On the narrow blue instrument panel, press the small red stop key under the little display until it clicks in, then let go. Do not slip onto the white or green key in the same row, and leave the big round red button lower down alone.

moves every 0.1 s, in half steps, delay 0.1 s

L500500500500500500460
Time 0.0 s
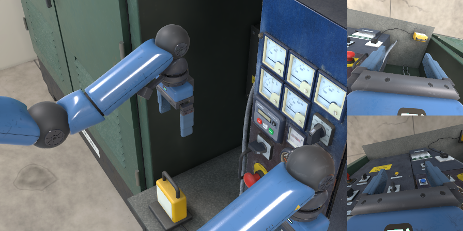C541 R547706381500600500449500586094e481669342 L492704474500600500449500586094e426669435

L505496494505500494460
L513490485509500484460
R498498499 L520484475515500476500
L527480470518500471500
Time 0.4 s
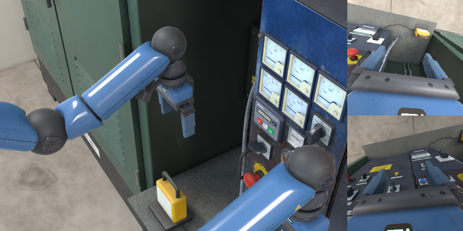C541 R548706381500600500449500586094e481669342 L494703472508600505449500586087e425671433

L528478468519500470460
L528478471521500468460
L528478471521500468460
L527478473519500467463
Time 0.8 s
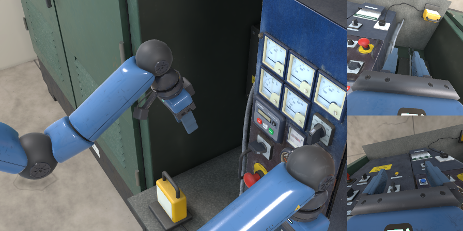C541 R547706381500600500449500586094e481669342 L500698465531593519449500586029e420681425

L528478476519500467500
L528478476521500468500
L526478474521500468500
L526478474521500468500
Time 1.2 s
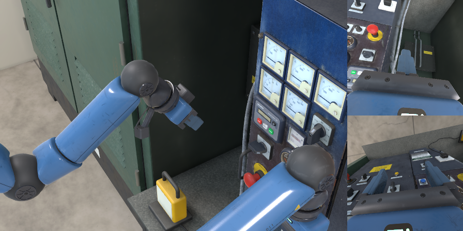C541 R547706381500600500449500586094e481669342 L506693459553579532449500586000e413689417

L525476476521500468500
L525476476519502467500
L524478478519502467500
L522478479521500468500
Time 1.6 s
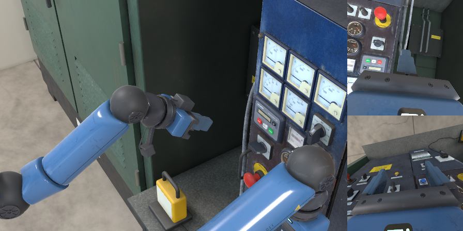C541 R547706381500600500449500586094e481669342 L512688454570558541449500586000e406695410

L522476479521500468500
L522478479521500468500
L521478481521500468500
L521476481519500467500
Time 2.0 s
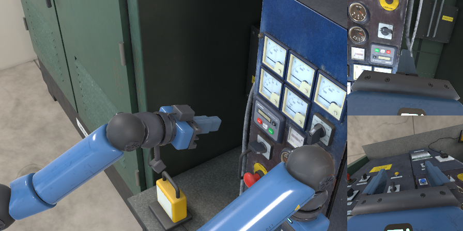C541 R547706381500600500449500586094e481669342 L517683449581533548449500586000e399699405

L518478481519500467500
L518478481522500466500
L515482483518500471500
L512486487514500478500
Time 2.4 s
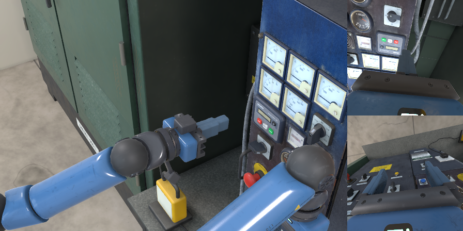C541 R547706381500600500449500586094e481669342 L521679445586504551449500586000e396700402

L506490492509500487500
L502494497
hold
hold
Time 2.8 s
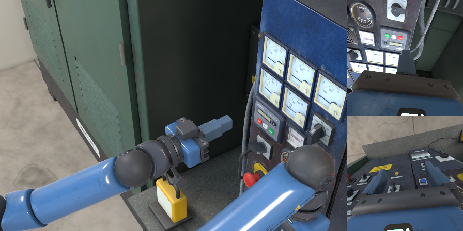C541 R547706381500600500449500586094e481669342 L522677444586495551449500586000e395701402

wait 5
L520504502
L544508504498502499500
L555508510
L551506515500500500500
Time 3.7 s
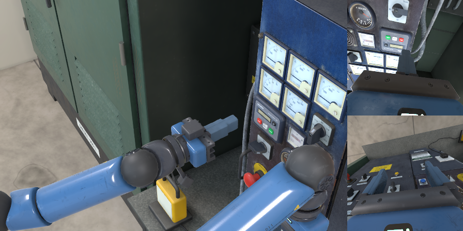C541 R547706381500600500449500586094e481669342 L527678444586495551449500586000e399699402

L540504516
L529502514
L519500511
L513498509
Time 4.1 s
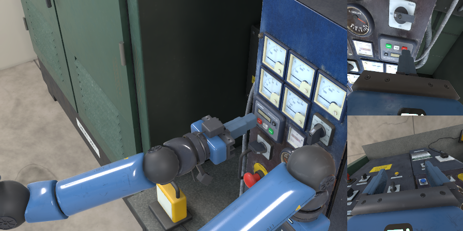C541 R548706381500600500449500586094e481669342 L536679447586495551449500586000e408694404

L511498508
L513500507
hold
hold
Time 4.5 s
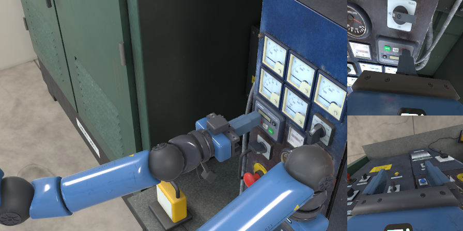C541 R547706381500600500449500586094e481669342 L538679449586495551449500586000e410693405

L508500506
hold
L505500504
R502502501 L490500493
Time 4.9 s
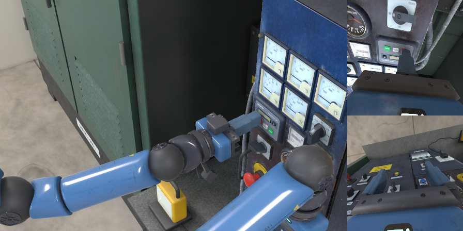C541 R547706381500600500449500586094e481669342 L538679449586495551449500586000e410693405

L468500479500500500540
L441500462500500500540
L422496451500500500540
L416496449501500498540
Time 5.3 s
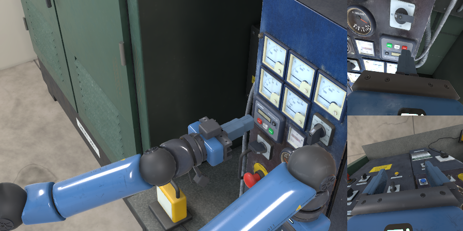C541 R548707381500600500449500586094e481669342 L532679445586495551449500586006e403697403

R497496498 L421496453501500498540
L438498463500500500540
L458500472500500500540
L479502488500500500530
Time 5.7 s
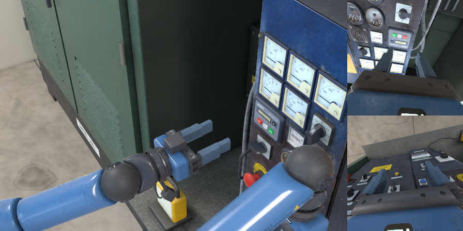C541 R547706381500600500449500586094e481669342 L515678435586495550450500586063e388703399

R502502501
hold
hold
hold
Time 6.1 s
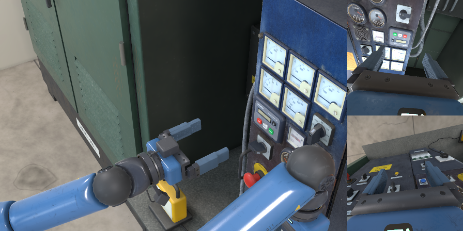C541 R548706381500600500449500586094e481669342 L513679433586495550450500586093e385704398

L498498499
hold
L500500497
hold
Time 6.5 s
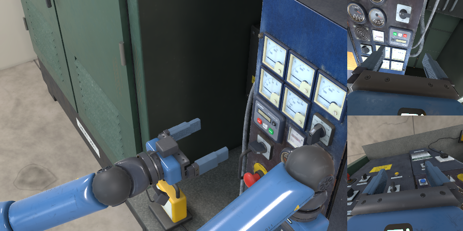C541 R547706381500600500449500586094e481669342 L512679433586495550450500586093e385704398

hold
R500498500
hold
hold
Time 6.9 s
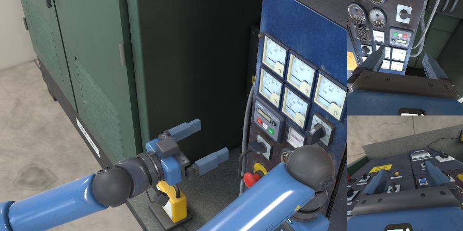C541 R547706381500600500449500586094e481669342 L512679433586495550450500586093e385704398

L500498500
hold
hold
hold
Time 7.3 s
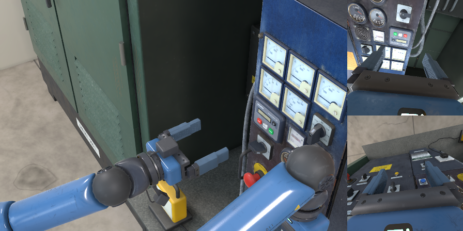C541 R547706381500600500449500586094e481669342 L512679433586495550450500586093e385704398

done
